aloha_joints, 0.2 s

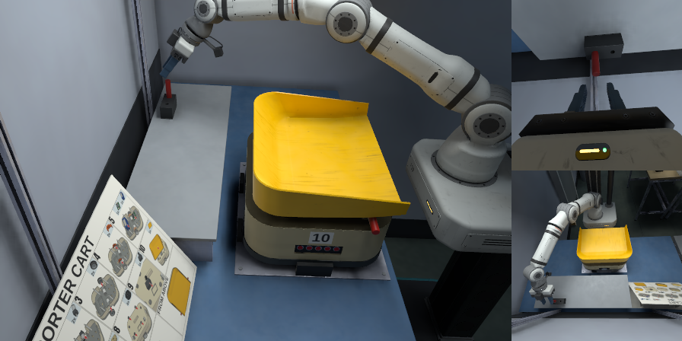R joints 22 61 42 18 44 -32, 878 -271 218, 59 0 -81, -2 100 -1, 38. Torso joints 577. Base. Camera 634 857 769, -3 -78 -63, -100 -1 6
[0.377, 1.066, 0.729, 0.320, 0.774, -0.560, 0.34, 0.577, 0.000, 0.000, 0.000]

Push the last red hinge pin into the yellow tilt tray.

[0.376, 1.073, 0.745, 0.326, 0.753, -0.569, 0.34, 0.577, 0.000, 0.000, 0.000]
